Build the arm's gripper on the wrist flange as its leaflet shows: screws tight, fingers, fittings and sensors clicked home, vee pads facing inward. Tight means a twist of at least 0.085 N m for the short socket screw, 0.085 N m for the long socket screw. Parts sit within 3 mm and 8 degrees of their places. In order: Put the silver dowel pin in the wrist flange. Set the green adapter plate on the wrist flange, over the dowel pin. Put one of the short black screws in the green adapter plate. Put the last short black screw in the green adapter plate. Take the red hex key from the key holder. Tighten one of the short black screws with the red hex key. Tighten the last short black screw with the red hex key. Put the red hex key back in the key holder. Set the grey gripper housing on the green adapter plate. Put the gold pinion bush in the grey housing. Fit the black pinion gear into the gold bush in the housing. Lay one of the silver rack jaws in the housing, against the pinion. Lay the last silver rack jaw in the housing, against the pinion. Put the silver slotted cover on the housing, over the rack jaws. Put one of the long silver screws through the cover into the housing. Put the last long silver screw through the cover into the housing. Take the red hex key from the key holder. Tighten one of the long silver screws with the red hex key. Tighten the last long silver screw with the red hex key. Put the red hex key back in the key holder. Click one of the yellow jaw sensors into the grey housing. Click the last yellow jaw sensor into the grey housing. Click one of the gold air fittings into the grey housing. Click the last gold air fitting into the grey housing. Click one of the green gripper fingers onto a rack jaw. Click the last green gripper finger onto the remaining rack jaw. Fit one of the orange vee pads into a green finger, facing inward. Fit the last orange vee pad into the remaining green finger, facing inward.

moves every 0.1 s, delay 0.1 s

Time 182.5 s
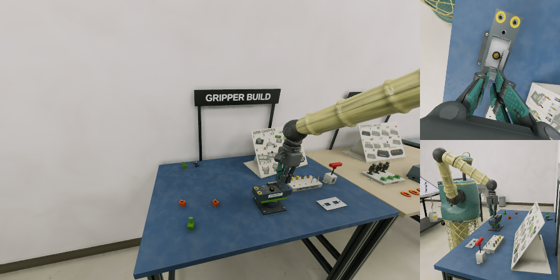C523 R582603380500600500479500598013e617483284

hold
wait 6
R499499499
hold
hold
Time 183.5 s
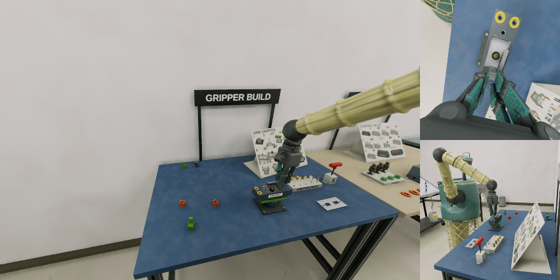C523 R582603380500600500479500598013e617483284

R500500500
R499502499
R499503499
R499503499
R499504500
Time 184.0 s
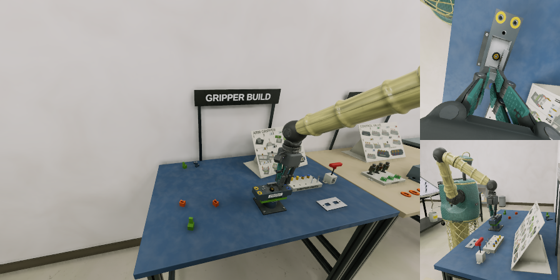C523 R582604380500600500479500598013e616483285

R500504500
R500504500
Re501501501
R499500500500500499500
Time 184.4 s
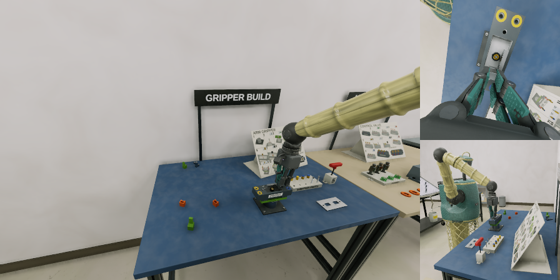C523 R582606380500600500479500598013e616483285

hold
hold
R500504499
R500508500e503504503
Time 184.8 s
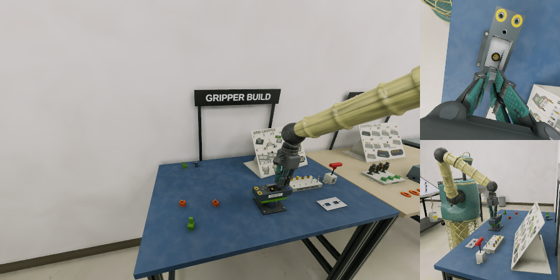C523 R582606380501600500479500598013e615483286

hold
R499501500
hold
hold
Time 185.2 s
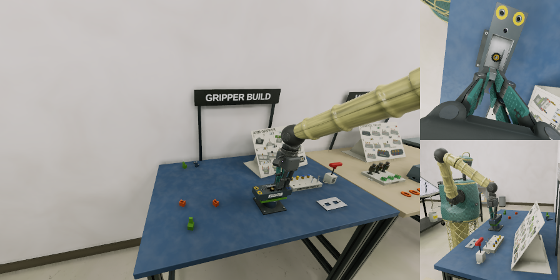C523 R582608380500600500479500598013e616484287

R500500500500500500511
hold
hold
hold
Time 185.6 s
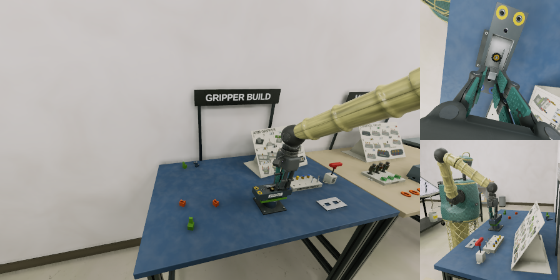C523 R582608380500600500479500598024e616484287

hold
R500500499
hold
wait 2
R499488501
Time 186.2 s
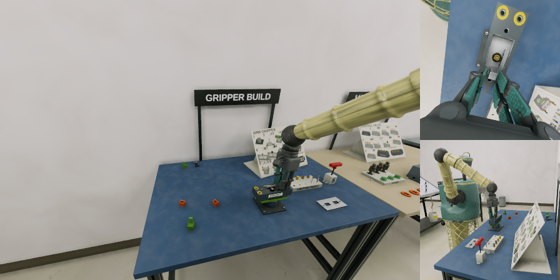C523 R582608380501600500479500598024e616484287

R496476503500499500538
R481475514500496500500e492497504
R465482527500494500500e484502522
R457493536500492500500e476505534
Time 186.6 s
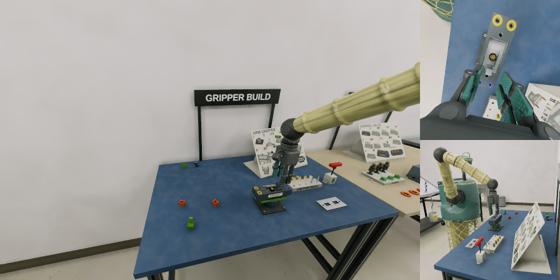C523 R576599385500600500475500597062e612483290

R454500538500491500500e472508539
R453503537500491500500e471511541
R453506537500491500500e471514540
R453508537501491501500e471516538
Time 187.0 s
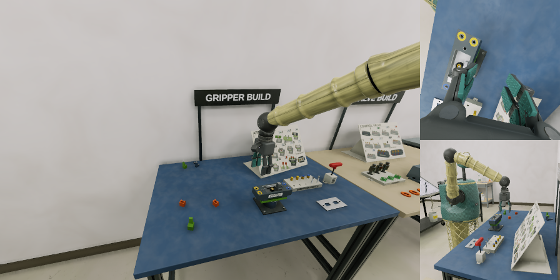C523 R559599399501600499464501593062e602486303

R452508538501490501500e469517537
R452507537501490501500e468519537
R453507537501491500500e467521535
R453508538501491500500e466523534
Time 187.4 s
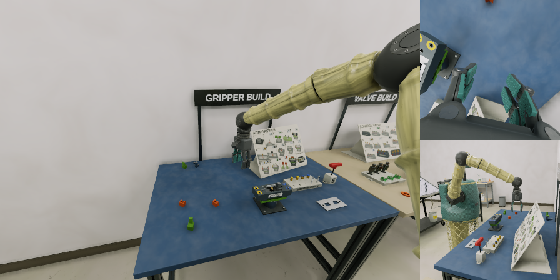C523 R538602415500600499451501587062e588493320

R454508537501491501500e466525532
R453507537501491501500e464527531
R453507537501490500500e462530530
R454508537501490500500e461533529
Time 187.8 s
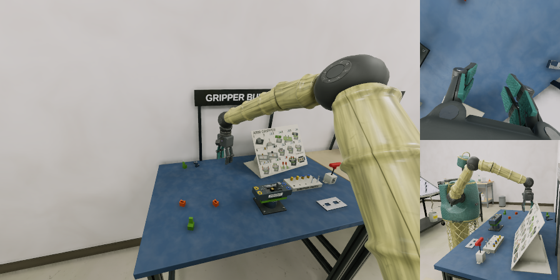C523 R515605434500600499438501579062e568508338

R454509538501491501500e459536528
R454510538501491501500e457540526
R455513537502491500500e455545525
R457517534502492500500
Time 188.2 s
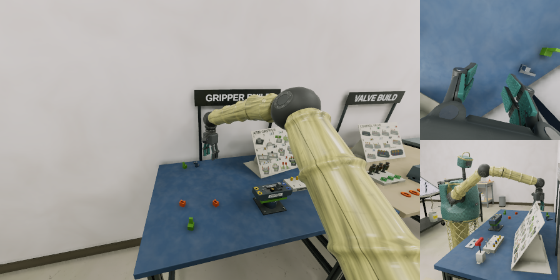C523 R497609448500600499429501570062e554521347

R463521529501493500500
R476522519501495500500
R486521510502497500500
R495514504
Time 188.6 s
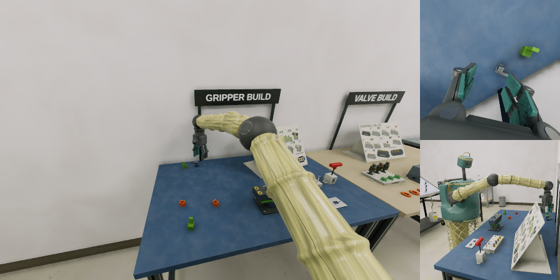C523 R482617460500600499422501562062e536541355

R499508501501500500500
hold
hold
hold
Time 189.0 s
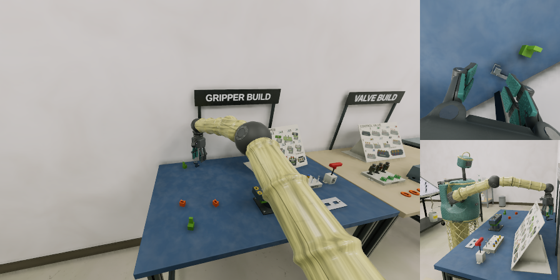C523 R480622461500600500421500562062e534544356

R501500500
hold
R501500500
hold
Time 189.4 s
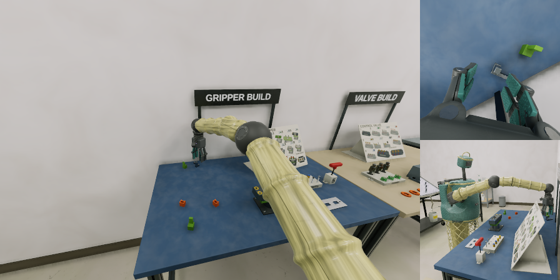C523 R481622462500600500421500562062e534544356

hold
hold
R495507502500506500468
R491514504500511500500
R493517503500508500500
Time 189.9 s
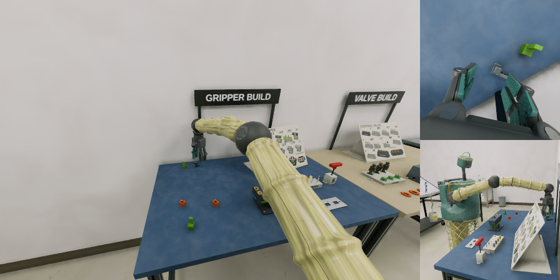C523 R479624462500600500425500566050e532548357

R497514501500503500500
R500509500
R499506500
hold
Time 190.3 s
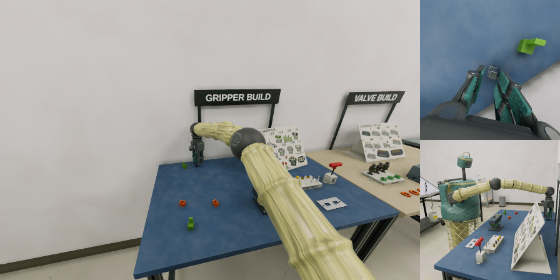C523 R478629463500600500429500570030e531551357

hold
R500499500500500500470
hold
hold
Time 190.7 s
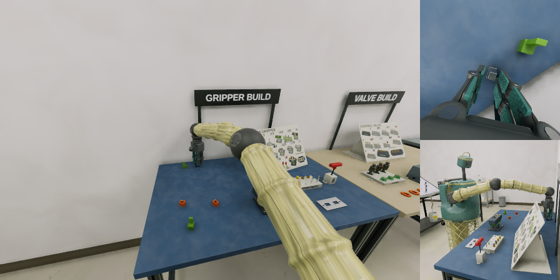C523 R478630463500600500429500570015e530551357

hold
hold
R501500499
hold
hold
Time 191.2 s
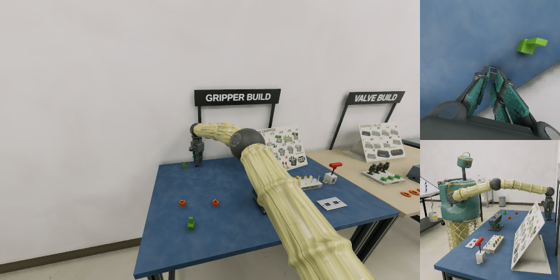C523 R478630463500600500429500570013e531550357

hold
R502486498500502500500
R506472494500505500500e511478495
R517462483500512500500
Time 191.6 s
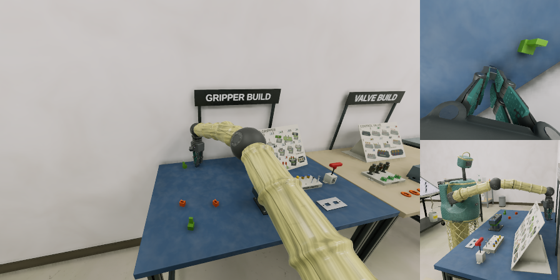C523 R479626462500600500430500572013e533545356

R528462470500520500500
R537468462500526500500
R540477457499529500500
R542484456499530500500e537447469
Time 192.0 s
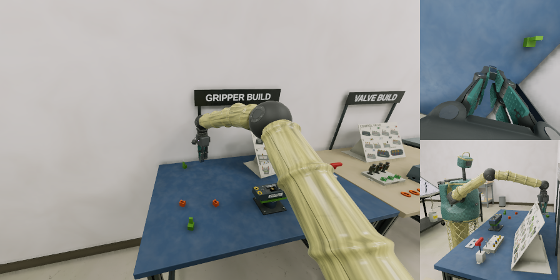C523 R490613451501600501452499588013e545524349

R543488455499530500500
R545489454499531500500
R544488454499532500500
R543489454499531500500e520461462
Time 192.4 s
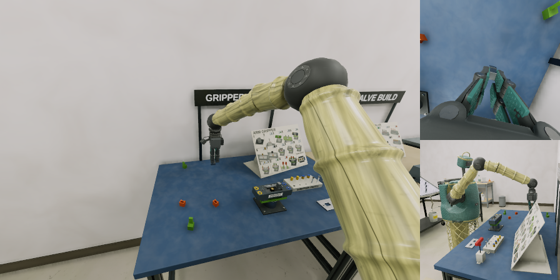C523 R508607431500600501496499600013e559501333

R543490455499531500500e518464461
R544490455499531500500e513465459
R543489454499531500500e509467458
R543489454499531499500e507470458
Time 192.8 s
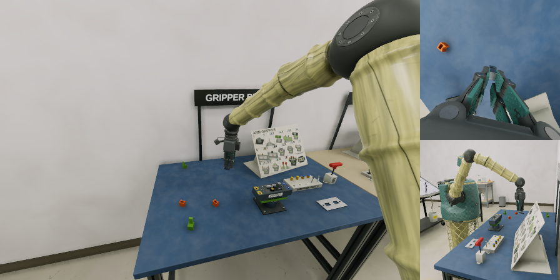C523 R530603409499600501547500588013e568481311

R544489455499532499500
R543490455499532500500e486472456
R542492455499531500500e462474457
R541494456499530499500e448479462
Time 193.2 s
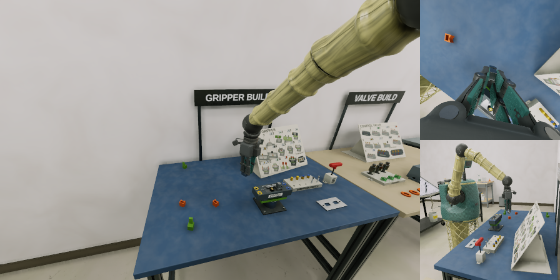C523 R548599389499600500582501557013e562469291

R538497460499527499500e447486472
R530505470499521499500e456494486
R519511482499513499500e469501499
R509511492499506499500e477504504
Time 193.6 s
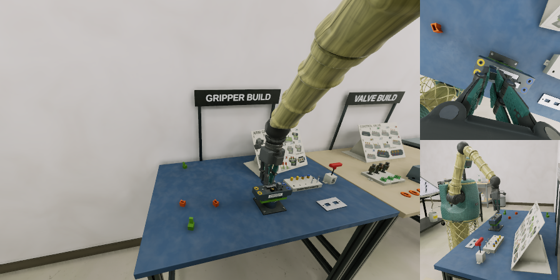C523 R563600374499600500597501524013e545465284

R502507498500502499500e484504505
R499503500
hold
hold
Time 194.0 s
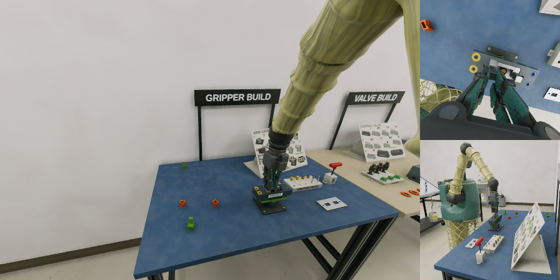C523 R564603373500600500598500521013e541466285

hold
hold
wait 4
R500502500
R501504499
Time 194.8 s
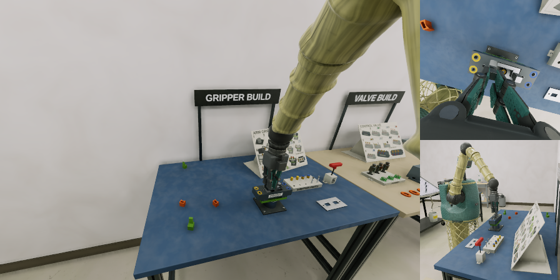C523 R564603373500600500598500521013e541467286

R500505499
R500504499
R500503500
R500503500
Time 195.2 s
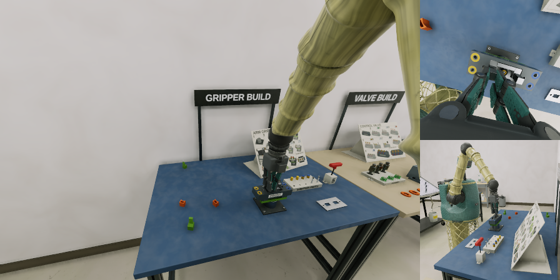C523 R565605373500600500598500521013e542467287

hold
hold
hold
R500504499
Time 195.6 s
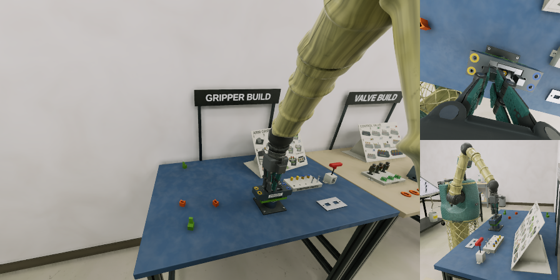C523 R565606373500600500598500521013e542467287

R500508499
R500506500
hold
R500500499500500499500
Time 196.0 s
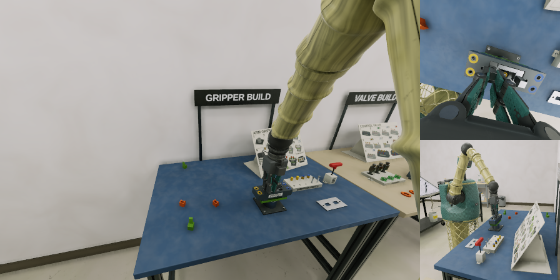C523 R565608373500600500598500521013e542468289

R499500500
hold
R500500499500500500511
R500501499
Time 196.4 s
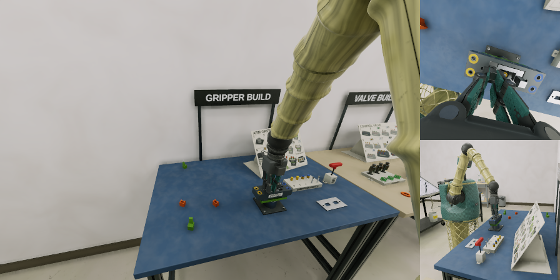C523 R565608373500600500598500521013e541468289

hold
hold
hold
hold
R500487500500499500500
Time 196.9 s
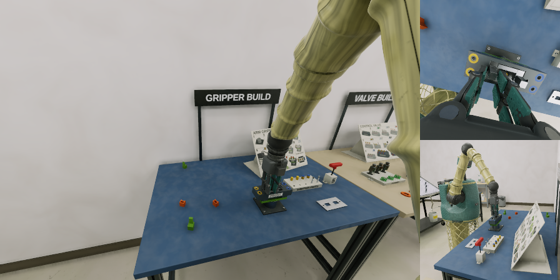C523 R565609372500600500598500521024e541468289

R505476501500497500540
R523474501500487500540e527492487
R543481503500476500540e552493491
R557492504500470501531e564498496
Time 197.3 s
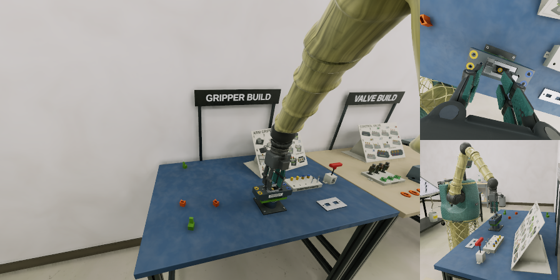C523 R572599373501600500594499535064e553465284

R560499504499468500500e567504499
R559503504500468499500e568508499
R559505505500468500500e566511498
R560506504500467500500e565515497
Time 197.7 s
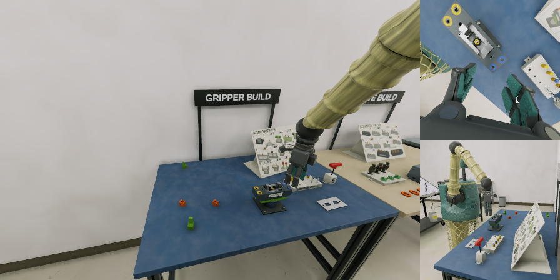C523 R598599375500600500567500575066e583468283

R561507503500467499500e563518494
R559508503500468499500e561521494
R557511504500468499500e559525495
R556519505500469499500e556529497
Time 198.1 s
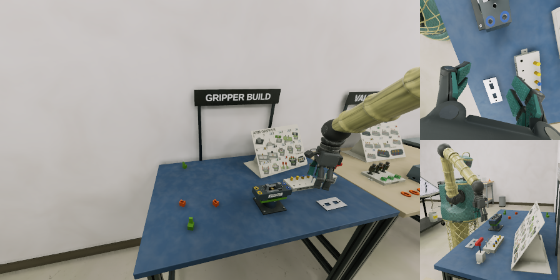C523 R625602377499600500522500598084e612478280

R552528504500472499500
R541536503500478499500
R528540502501484499500
R514535501501491499500e520520510
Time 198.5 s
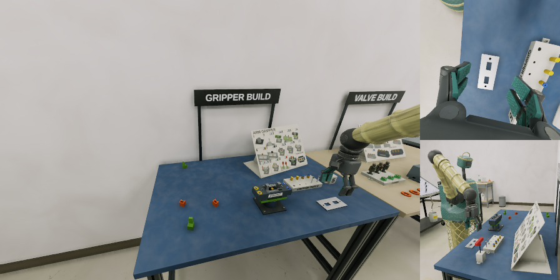C523 R643613378499600499486500599084e627488281

R505526500
R500516499
R498508500500500500500
R498503500
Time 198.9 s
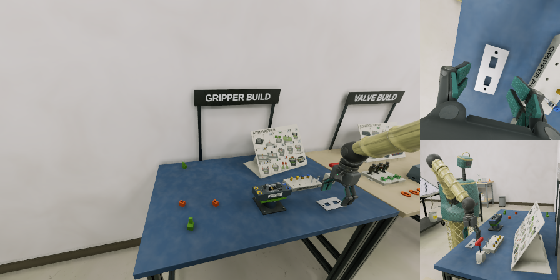C523 R648626379500600500478500598084e632495285

R499501500
hold
hold
hold
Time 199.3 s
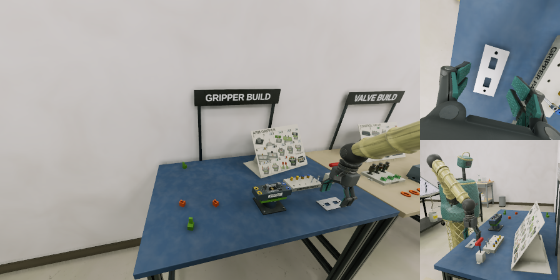C523 R648627379500600500478500598084e633495285

R499499500
hold
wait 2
R499509499500499500484
R499517499
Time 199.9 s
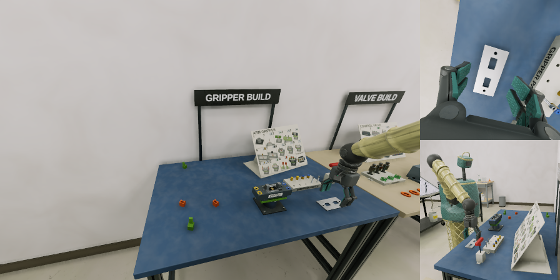C523 R648627379500600500478500598084e633495286

R499519498
R499515499500500499500
R499510499
R499505500
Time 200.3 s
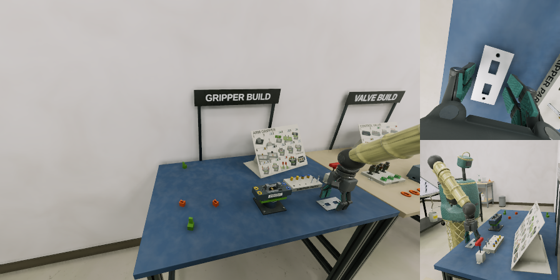C523 R647635378500600500477500597068e633498290

hold
hold
R499499500500500500460
R499499500500500500460
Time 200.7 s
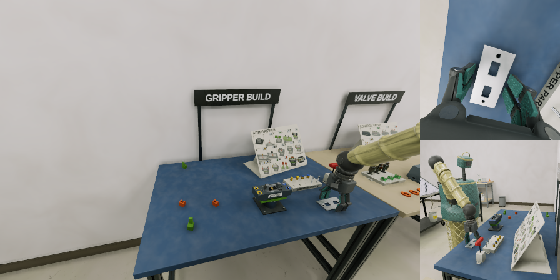C523 R647636378500600500477500597068e633498290

R499499500500500500460
R500500500500500500490
R500500500500500500490e504502497
R500500499500500500490e504502497
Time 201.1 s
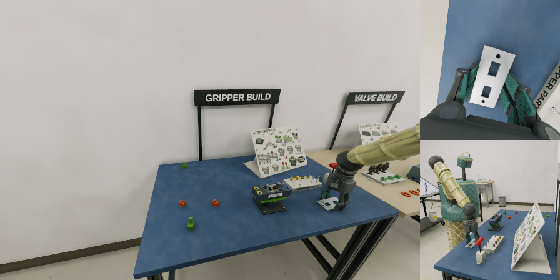C523 R647636379500600500477500597055e634498290

hold
hold
hold
hold
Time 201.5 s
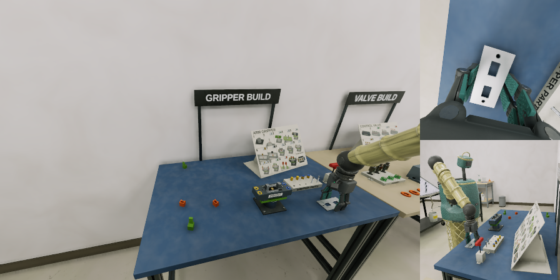C523 R647636378500600500477500597055e634498290

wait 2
R499486500
R498471501
R493455501e492482481
R487446500e489478477
